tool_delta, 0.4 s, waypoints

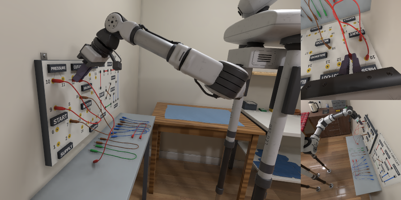R -248 78 586, -63 77 9, -14 -1 -99, 10. Base. Camera 1247, 1 24 97, 100 -6 0

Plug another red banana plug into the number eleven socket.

R483502513500499500490 B500500500
